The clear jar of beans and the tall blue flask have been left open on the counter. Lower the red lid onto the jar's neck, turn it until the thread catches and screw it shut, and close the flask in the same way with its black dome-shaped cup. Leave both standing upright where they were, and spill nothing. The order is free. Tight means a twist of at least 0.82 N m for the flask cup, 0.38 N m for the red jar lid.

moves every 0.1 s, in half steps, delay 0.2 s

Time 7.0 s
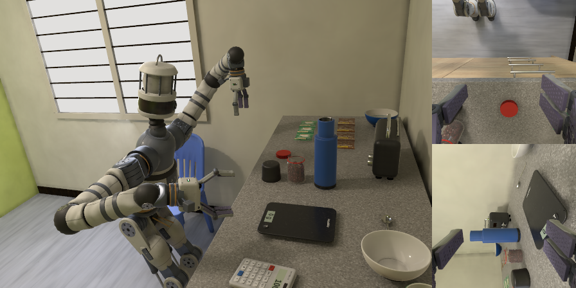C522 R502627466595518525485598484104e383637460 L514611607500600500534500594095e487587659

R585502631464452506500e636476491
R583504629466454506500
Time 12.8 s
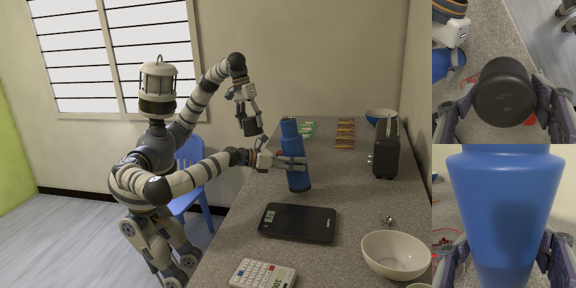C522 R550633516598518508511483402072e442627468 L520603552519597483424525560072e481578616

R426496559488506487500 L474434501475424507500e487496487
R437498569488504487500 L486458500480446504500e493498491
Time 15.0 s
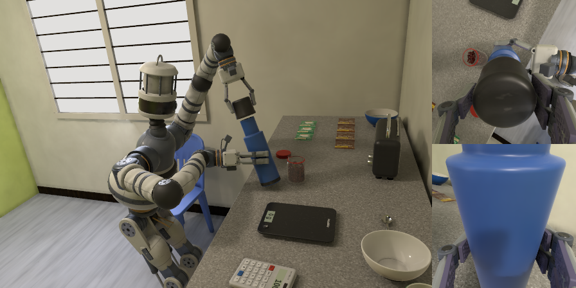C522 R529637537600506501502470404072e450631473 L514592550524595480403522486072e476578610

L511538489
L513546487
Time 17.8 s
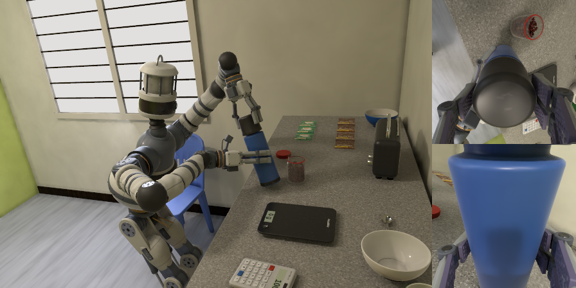C522 R529637538596513523526465410072e439628466 L518605546522593469563462432072e495589619

R500496500496494500500 L498502502531606472500
R500496498496492500500 L498502502533608472500
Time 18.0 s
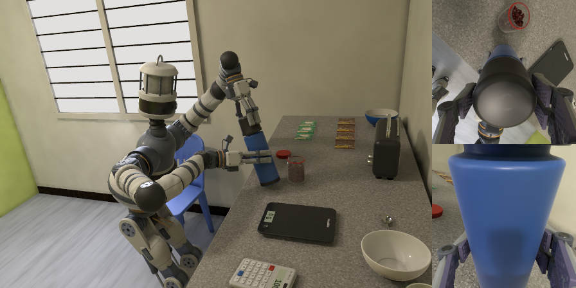C522 R529637538596514525528465411072e438628466 L518605546520594471529466410072e495590617

R498498500496494500500 L498502502533606472500
R498498500498494500500 L500502500531606472500
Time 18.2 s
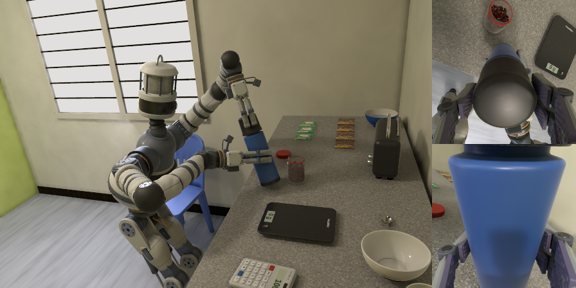C522 R529637538595514528531464412072e437628465 L518605546519594473488475404072e495590615

R498498500498494502500 L500500502531602470500
R498496500498494502500 L500500500527594473500
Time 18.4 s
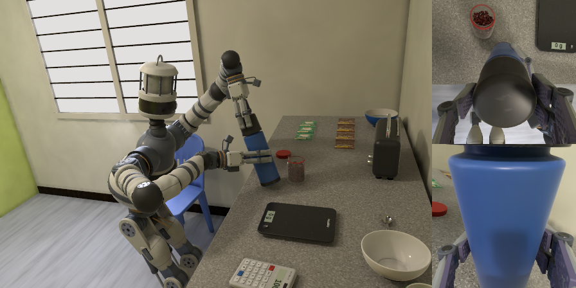C522 R529637538594514529533464413072e437628465 L518606546519595476451488413072e494590613

R498496500498496502500 L500500500522578477500
L498500502515550486500
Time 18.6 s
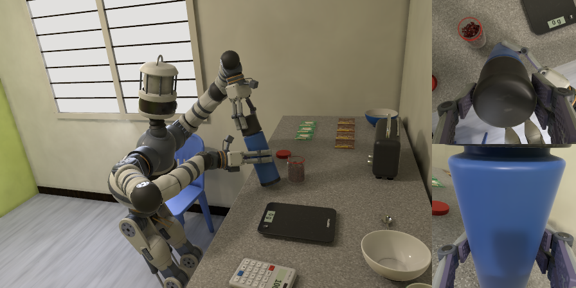C522 R529637537594515530533463413072e436627465 L518606546521595478425501434072e493590612

hold
L498500500
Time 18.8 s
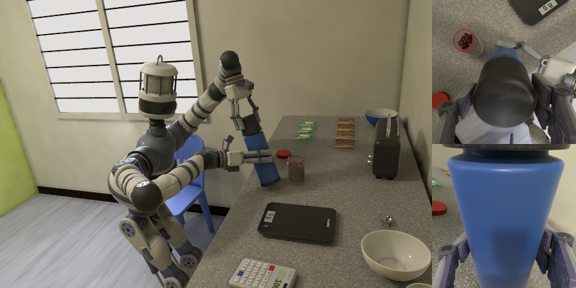C522 R529637537595515529532463413072e437627465 L518606546522595479415508448072e493590612

hold
hold
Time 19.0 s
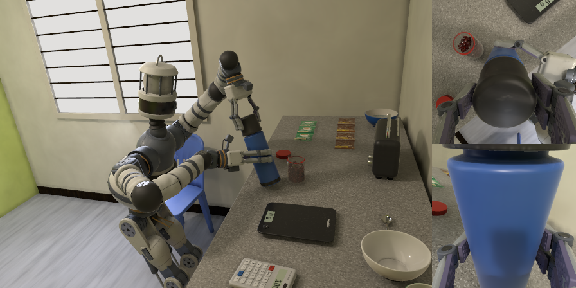C522 R529637537595515529532463413072e436627465 L518606546522595479414509449072e493590612

hold
hold
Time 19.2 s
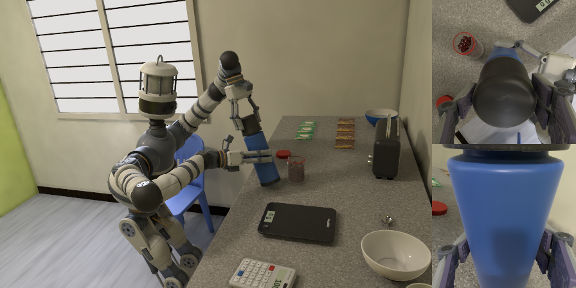C522 R529637537594515529533463413072e436627465 L518606546522595479414509449072e493590612

R496500504 L496500502
hold
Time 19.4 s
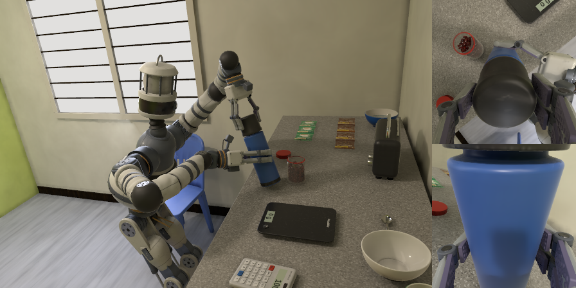C522 R529637537594515529533463413072e436627465 L518606546522595479414509449072e493590612

R498500504498490502500 L498500502504510498500
hold
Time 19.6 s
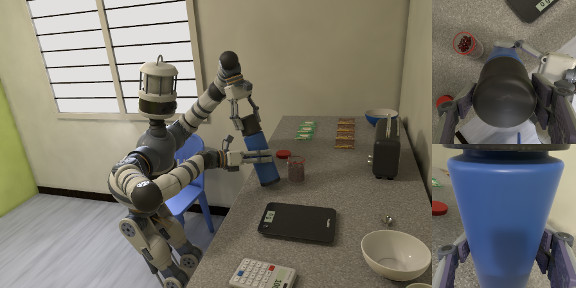C522 R529637538595515529533463413072e436627465 L518606546522595479414509449072e493590612

hold
L498498500502510498500
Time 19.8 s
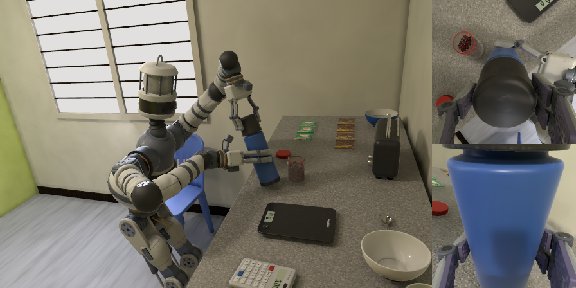C522 R529637538594515530533464413072e436627465 L518606546522595480414509450072e493590612

L498498500502506498518
hold
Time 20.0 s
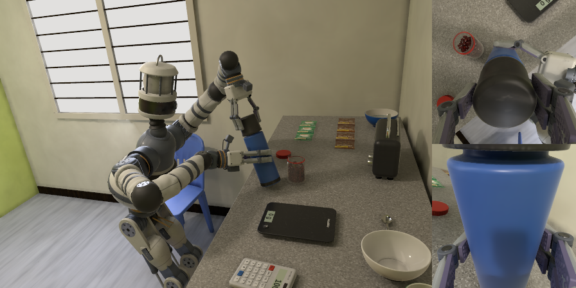C522 R529637538594515530533463413072e436627465 L518606546522595480414509450072e493590612

L498500500
hold
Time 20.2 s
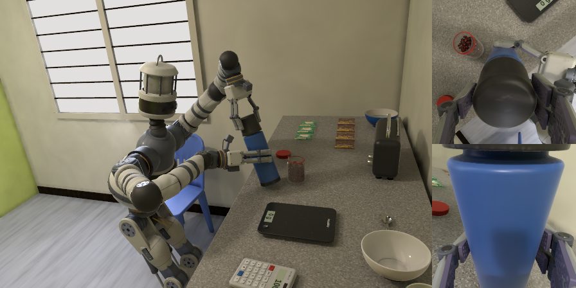C522 R529637538594516531535464414072e436627465 L518606546522595480414509450074e492590612

hold
R498496498 L500500502500502500500
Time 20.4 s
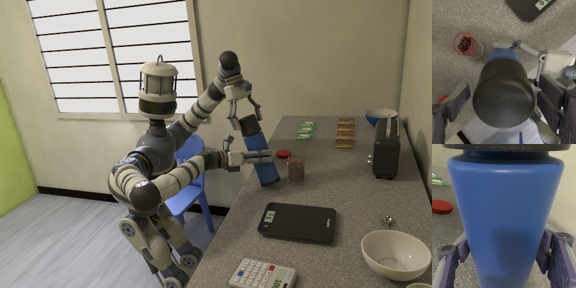C522 R529637538593516533537463415072e435626464 L518606546522595480413510451090e492590612

L496484504
L489458511498498502500
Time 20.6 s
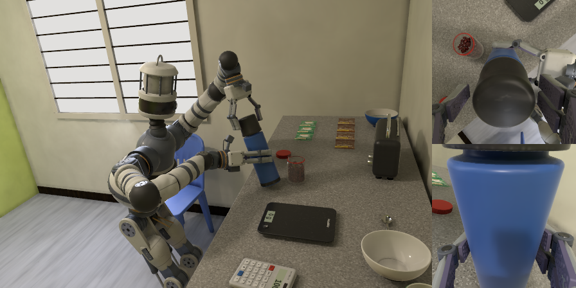C522 R529637538593516533537463415072e435626464 L518606546522595480413510452090e493590612

L486442522498488502500
L492440533497474506500
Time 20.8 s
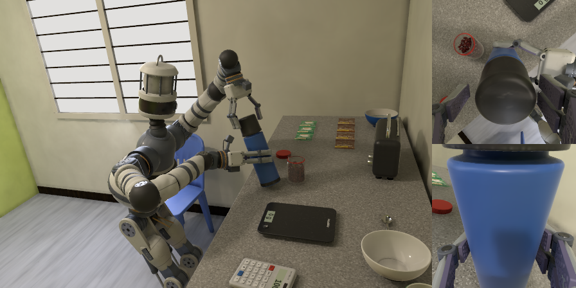C522 R529637538593516533537463415072e435626464 L517602547522595480413509451090e490588611

R502492498500502500500 L503454544493454511500
R505482491 L514478555490432515500e493482529
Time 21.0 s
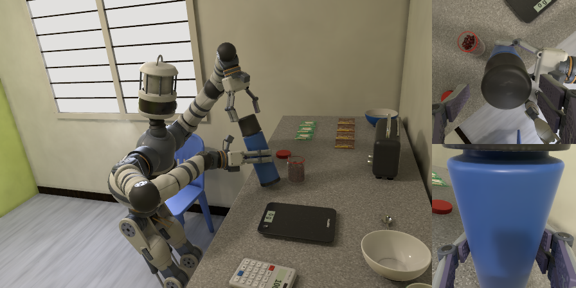C522 R529637538593516533537463415072e435626464 L517596551521596480417507444090e487585610

R513476472502504502500 L523500564486414520500e510490551
R526476449506506503500 L530516565486406522500e521500558
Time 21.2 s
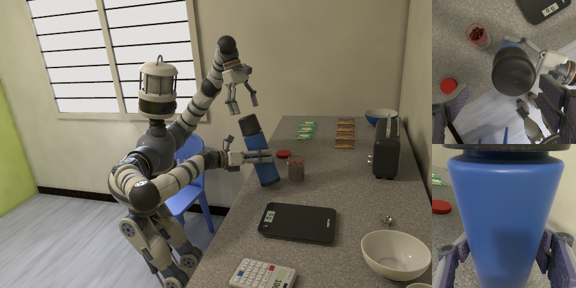C522 R529636537593517532536463414072e435625464 L518593556520596481432500427090e486583612

R544484431511508507500 L535534558487402524500
R562486425513510507500 L536542550488400521500
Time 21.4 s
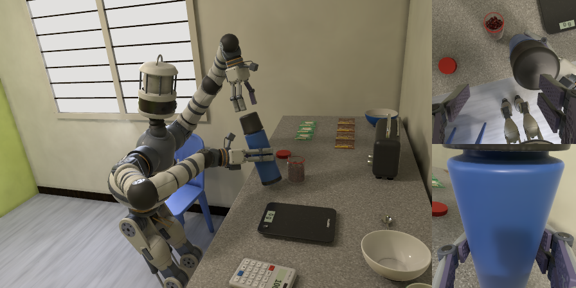C522 R531634532593518531536466413072e433624464 L521594563519597483460492409090e488583618

R575496429513512511500 L537554546488398521500
R586496442513514511500 L537558540488396521500
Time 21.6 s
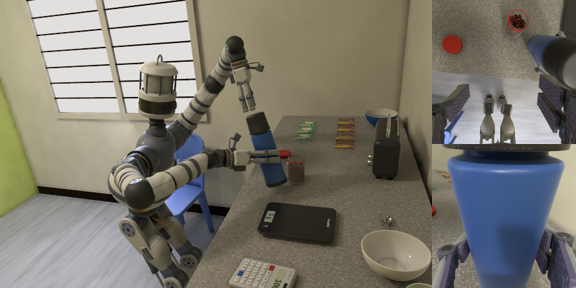C522 R538633525594519530534471411072e432623464 L525599568517597485495486401090e491584624

R592496459513514513500 L538562536490396519500e526524537
R596498479515514512500 L538562534492398519500e524526532
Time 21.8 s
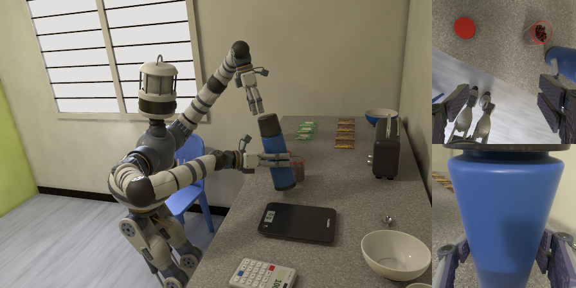C522 R547633518594521527531477408072e436621466 L529605572515598487532483407090e493586629

R600498497515514510500 L538564536492398517500e521524530
R598502515513514511500 L536564536492398517500e517520528
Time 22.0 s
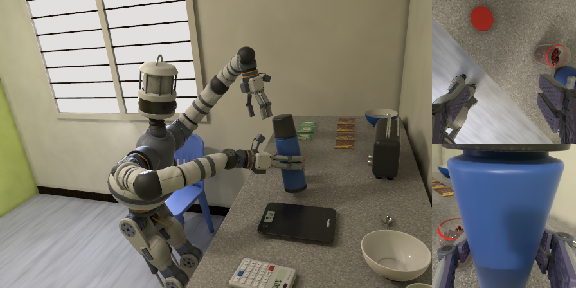C522 R557633515594525524528484405072e443618471 L533612575513599489565483426090e496589632

R594502532511512509500 L536564534494396515500e515520526
R586500545511510507500 L536560534495398513500e514516521
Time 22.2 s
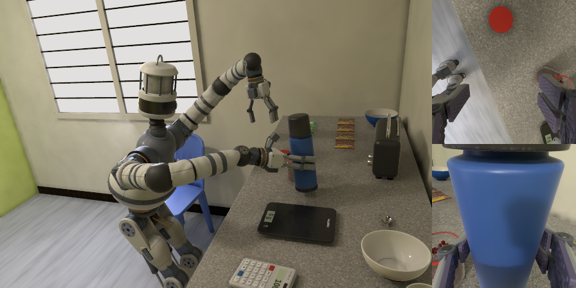C522 R568634516594528521524491403072e451616478 L537619579510599491588487455090e498591635

R571508544509508507500 L536562534497396512500e514518517
R550514537506506503500 L538564534497396512500e513520513
